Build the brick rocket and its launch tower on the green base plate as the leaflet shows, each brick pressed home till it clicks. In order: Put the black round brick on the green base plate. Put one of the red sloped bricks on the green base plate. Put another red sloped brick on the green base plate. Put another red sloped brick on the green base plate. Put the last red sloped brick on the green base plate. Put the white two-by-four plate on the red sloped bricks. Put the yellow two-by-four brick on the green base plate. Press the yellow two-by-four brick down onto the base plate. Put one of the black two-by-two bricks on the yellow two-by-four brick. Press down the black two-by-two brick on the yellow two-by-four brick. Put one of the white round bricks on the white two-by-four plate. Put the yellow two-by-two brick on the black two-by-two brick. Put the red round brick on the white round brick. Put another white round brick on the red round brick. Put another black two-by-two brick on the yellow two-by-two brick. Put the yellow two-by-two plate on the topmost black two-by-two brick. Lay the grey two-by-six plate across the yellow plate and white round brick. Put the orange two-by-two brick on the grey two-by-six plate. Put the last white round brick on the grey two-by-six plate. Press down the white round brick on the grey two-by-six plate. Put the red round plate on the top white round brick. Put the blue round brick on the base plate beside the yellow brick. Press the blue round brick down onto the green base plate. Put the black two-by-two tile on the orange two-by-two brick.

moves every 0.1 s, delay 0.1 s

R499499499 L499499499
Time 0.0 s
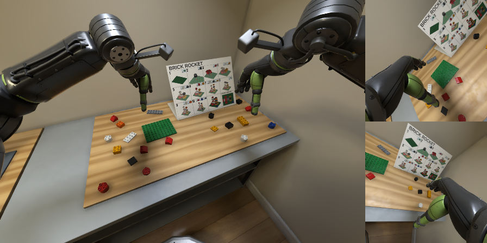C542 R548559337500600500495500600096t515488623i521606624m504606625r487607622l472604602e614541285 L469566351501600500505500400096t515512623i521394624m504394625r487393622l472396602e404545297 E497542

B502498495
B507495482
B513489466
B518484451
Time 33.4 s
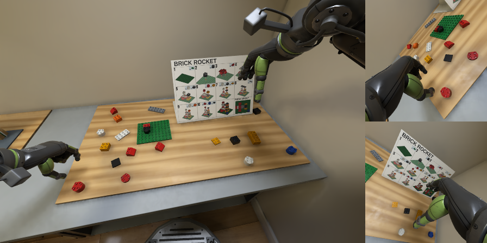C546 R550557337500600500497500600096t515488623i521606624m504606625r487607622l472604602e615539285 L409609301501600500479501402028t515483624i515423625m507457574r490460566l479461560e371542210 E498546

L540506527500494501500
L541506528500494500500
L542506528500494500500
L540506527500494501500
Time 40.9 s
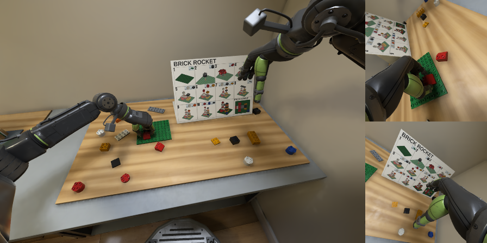C546 R549557337500600500497500600096t515488623i521606624m504606625r487607622l472604602e615539285 L459625347499600502403500477014t514474623i515434625m507455563r490457556l478458551e390579284 E498546

L500501501t500501500i499499500
L500501499t498503500i498497500e500496502
L500500499t498504500i498495500
L500496499t499508500i499490500m500501505r500502504l500502504
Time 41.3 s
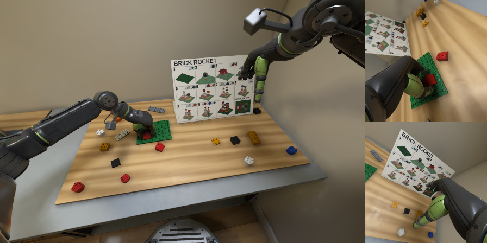C546 R550557337500600500497500600096t515488623i521606624m504606625r487607622l472604602e615539284 L459625347498600501403499477019t515477624i516432625m507455563r490457556l478458551e391578285 E498546

L500487499500499500500i499492500m500501506l500501503
L501479498500497500500t501504500i500495500m500500506r500502507l501502506
L504481495500491500500t501500500m500500506
L507488492500485500500i500501500m500500505r500500504l500500503
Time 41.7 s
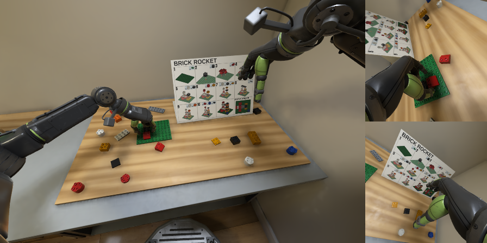C547 R550557337500600500497500600096t515488623i521606624m504606625r487607622l472604602e615539284 L460619346498600501404499474029t515484624i515423625m507456569r490459561l478460555e390576285 E498546

L509492490500482500500r500500502l500500502
L510494489500482500500m500500502r500500502l500500502
L511496489500482499500r500500502
L512497489500482499500
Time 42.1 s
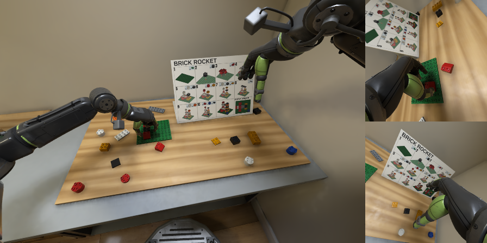C546 R550557337500600500497500600096t515488623i521606624m504606625r487607622l472604602e615539284 L464616342498600500414499449028t515483624i515424625m507456574r490459565l478461559e387574282 E498546

L511498488500482500500
L511498488500482500500
L511499488500482500500
L511499488500482499500
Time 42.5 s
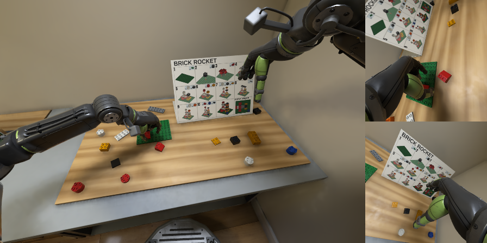C546 R550557337500600500497500600096t515488623i521606624m504606625r487607622l472604602e615539284 L468615338499600500429499430028t515483624i515424625m507456574r490459566l478461559e387574282 E498546

L512499488500482499500
L512501489500482500500e510503510
L509504491499482500500
L507506493500484500500
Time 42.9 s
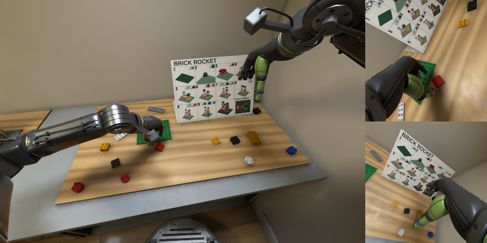C546 R550557337500600500497500600096t515488623i521606624m504606625r487607622l472604602e615539284 L474616333499600500453500412028t515483624i515424625m507456574r490459566l478461559e390576285 E498546

L504504495500491500500
hold
hold
L499499499500500500500
L500501500
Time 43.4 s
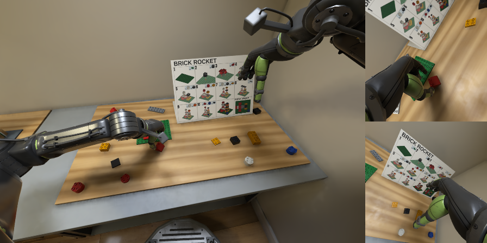C546 R550557337500600500497500600096t515488623i521606624m504606625r487607622l472604602e615539284 L475618332500600500464499407028t515483624i515424625m507456574r490459566l478461559e393578287 E498546

L500508500500499499500
L500515500t500496501i500505500
L500518500
L500516500501500500500t500496500i500506500
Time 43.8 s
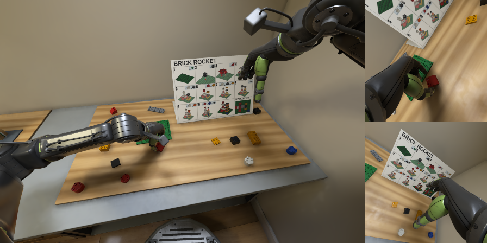C546 R550557337500600500497500600096t515488623i521606624m504606625r487607622l472604602e615539284 L475622332500600499465499406025t515481624i515426626m507456574r490459566l478461559e393580286 E498546

L500509499t500495500i500506500
Lt500495500i500506500
Lt500496500i500506500
L499498500500499500500t500495499i501507499
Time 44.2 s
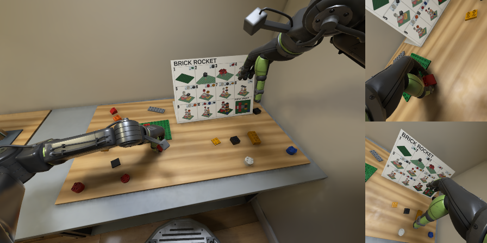C546 R550557337500600500497500600096t515488623i521606624m504606625r487607622l472604602e615539284 L475626332500600500465500406017t515476625i515432626m507456574r490459566l478461559e393582285 E498546

L498491503500496500500t501481495i503520494m500500498r500500498l501500499
L497484508500493500500t503468488i505531486m500500497r500500497l501500497
L494482517500488500500t504464486i506534484m500500497
L491484525500484500500t504463485i505535483m500500497r500500497
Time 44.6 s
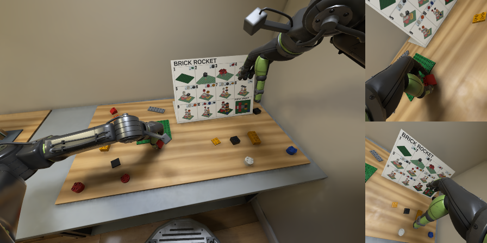C546 R550557337500600500497500600096t515488623i521606624m504606625r487607622l472604602e615539284 L474622335500600500473500404014t515474624i518435626m507456572r490459563l479460557e394581287 E498546

L489487530500482500500m500500497r500500497l501500498e510492512
L489489531500482500500t506464485m500500497l501499498
L490495530501483501500t507464485m500500497r500500497l500499498
L489501529501483501500
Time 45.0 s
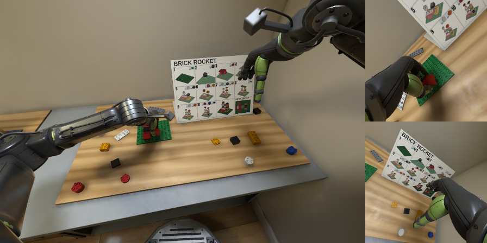C546 R550557337500600500497500600096t515488623i521606624m504606625r487607622l472604602e615539284 L470617346501600499496499400014t513474624i516435625m507456569r490459561l479460555e399578292 E498546

L492508519501485500500m500500497r500499497l500500498
L496512509501489500500
L499509502500494500500m500500497l500499498
L500503500m500499498r499499498
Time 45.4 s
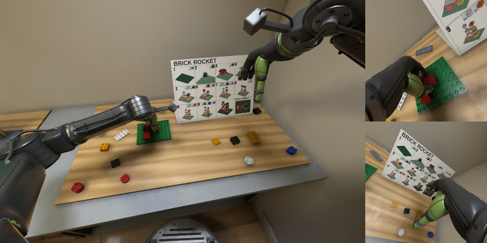C547 R550557337500600500497500600096t515488623i521606624m504606625r487607622l472604602e615539284 L467621356500600500519500402014t515474624i516435625m507456565r490459557l479460553e404580294 E498546

hold
hold
L495502499500499500500
L492505500500498501500
L494504500
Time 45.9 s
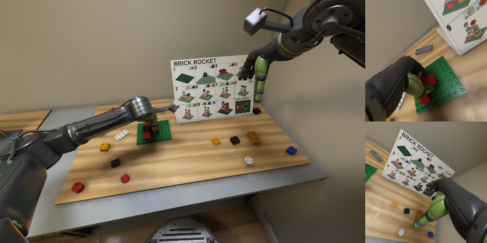C546 R550557337500600500497500600096t515488623i521606624m504606625r487607622l472604602e615539284 L466622356500600500520500402015t516474624i516435625m507455563r490458556l478459551e404581294 E498546

L498502499
L499501499
L500501499
L499501499
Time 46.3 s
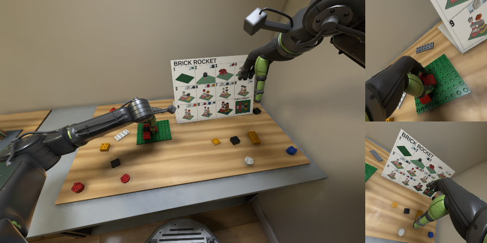C546 R550557337500600500497500600096t515488623i521606624m504606625r487607622l472604602e615539284 L465623356499600500522500402015t516474624i516435625m507455563r490458556l478459551e404582294 E498546

L499502499
L498502499
hold
hold
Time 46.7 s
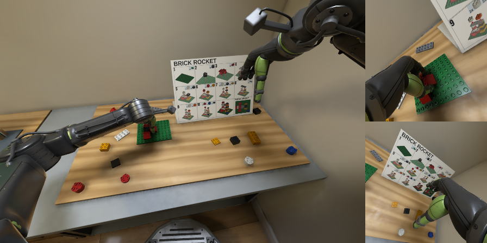C546 R550557337500600500497500600096t515488623i521606624m504606625r487607622l472604602e615539284 L465624356499600500521500402015t516474624i516435625m507455563r490458556l478459551e403582294 E498546

L498505498
L499508497
L499510497
L499512496
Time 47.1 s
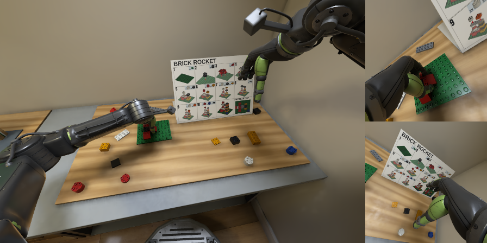C546 R550557337500600500497500600096t515488623i521606624m504606625r487607622l472604602e615539284 L465624356500600500521501402014t516474624i516435625m507455563r490458556l478459551e403582294 E498546

L499513495
L499516495t503465485m500500499r500499500l500500499
hold
hold
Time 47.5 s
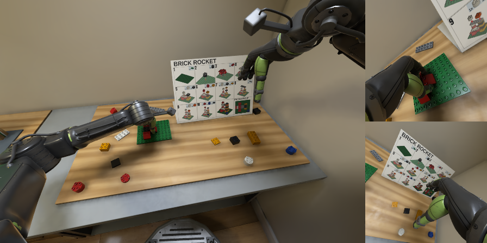C546 R550557337500600500497500600096t515488623i521606624m504606625r487607622l472604602e615539285 L465625356500600502522502402014t515473624i516434625m507455563r490458556l478458551e403583294 E498546

hold
L498508498t502482495i503520494e500498501
L498502500t500499500i500500501
L498500501t500502500i500498500
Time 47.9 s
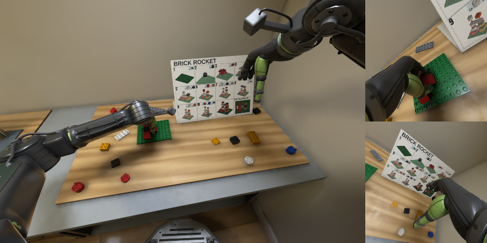C546 R550557337500600500497500600096t515488623i521606624m504606625r487607622l472604602e615539285 L465625356500600501522501402014t515473624i516433625m507455562r490457556l478459551e403582294 E498546

L498499500t500503500i500496500
Lt500509499i500490499m500501503r500501502l500501501
L499496498t500509500i500490499m500501506r500500504l500501503
L500485499500499500500t500506501i499495500r500501504l501502506
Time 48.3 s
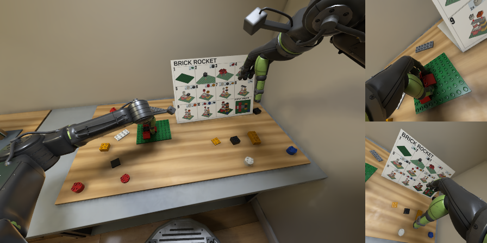C547 R550557337500600500497500600096t515488623i521606624m504606625r487607622l472604602e615539284 L465625356499600500522500402024t515480624i516426625m507456564r490458557l478459551e403581294 E498546

L497475501500498500500t500501501m499500506r500502507l501500504
L485472508501495500500m499500506l501500502
L470476516500492500500m500500505r500501504l500500502
L460484523500490500500t500499500m500500503r500500502
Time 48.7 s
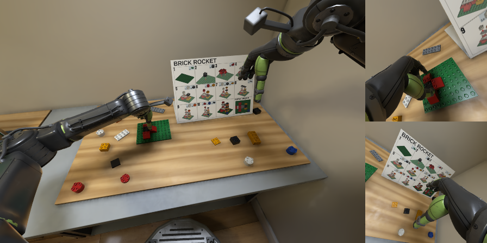C546 R550557337500600500497500600096t515488623i521606624m504606625r487607622l472604602e615539284 L462617358499600500525500403029t515484624i515423626m506456571r490460564l478460556e402578294 E498546

L455494525500489500500
L454499526501489500500m500500501r500500501l500500502e491493495
L454500525501489500500
L454501525501489500500l501500501
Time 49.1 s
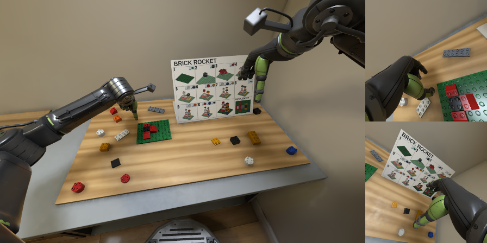C547 R550557337500600500497500600096t515488623i521606624m504606625r487607622l472604602e615539284 L443613368500600500540500409028t515483624i515423626m506456574r490460566l478460558e398575293 E498546

L454501525500489500500l501500501
L454501526501490500500
L455501526501490500500
L457502524501490500500
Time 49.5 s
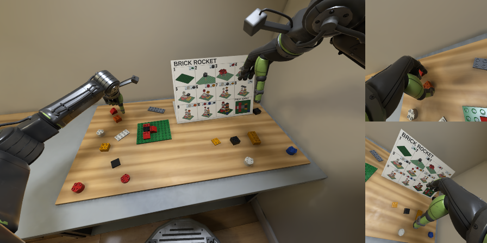C547 R550558337500600500497500600096t515488623i521606624m504606625r487607622l472604602e615539284 L423614380500600500555500416028t515483624i515423626m506456574r490460566l479460559e398573293 E498546

L462503522501490501500
L472506516501492501500
L484507509501495500500
L492504504
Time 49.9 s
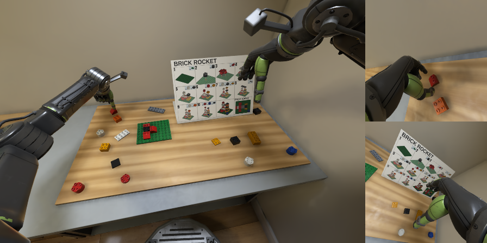C547 R550558337500600500497500600096t515488623i521606624m504606625r487607622l472604602e615539284 L406617390500600500567500426028t515483624i515423626m506456574r490460566l479460559e403572296 E498546

hold
hold
hold
L500508499e500501499
L500517499500501501500t500495500i500506500e501504500
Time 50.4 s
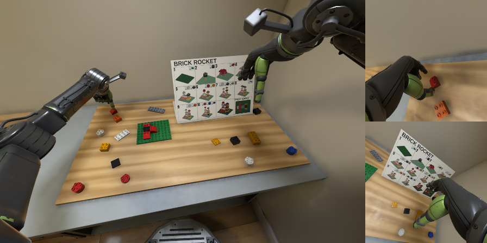C547 R550557337500600500497500600096t515488623i521606624m504606625r487607622l472604602e615539284 L404618391500600500568500426028t515483624i515423626m506456574r490460566l479460559e404572297 E498546

L500519499
L501516499t500495500i500506500
L500510499t500496500i500506500
Lt500496500i500506500
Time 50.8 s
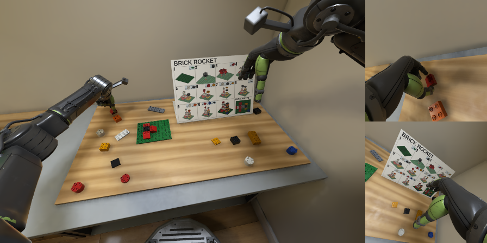C547 R550557337500600500497500600096t515488623i521606624m504606625r487607622l472604602e615539284 L404624391499600500567500426022t515479624i515428626m506456574r490460566l479460559e404575296 E498546

Lt500496500i500506500
L501497498t500499499i500503499
L502489497500501500500t501486496i502515495m500500498r500500498l500500499
L505481494500504500500t502472491i504527490m500500497r500500497l500500497
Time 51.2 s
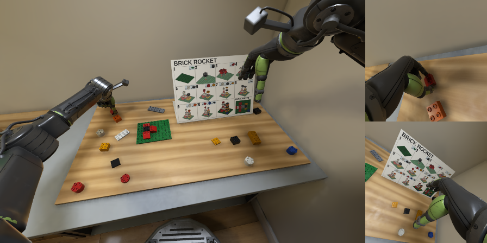C547 R550557337500600500497500600096t515488623i521606624m504606625r487607622l472604602e615539284 L404626390499600500567501426017t515477625i515433626m506456574r490460566l479460559e404575296 E498546

L516477484500508500500t504463486i506534485m500500497
L528480474500510500500m500500497r500500497
L535486468500512500500i507534484m500500497r500500497l501499498
L538492465499512499500m500500497l501499498
